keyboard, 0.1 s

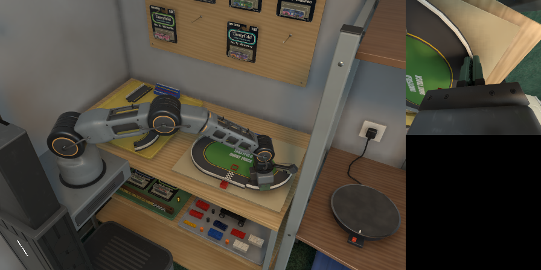R 221 927 793, 15 99 1, 2 0 -100, 4. Base. Camera 975, 0 65 76, 100 0 0

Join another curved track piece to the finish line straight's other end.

> a1 w1
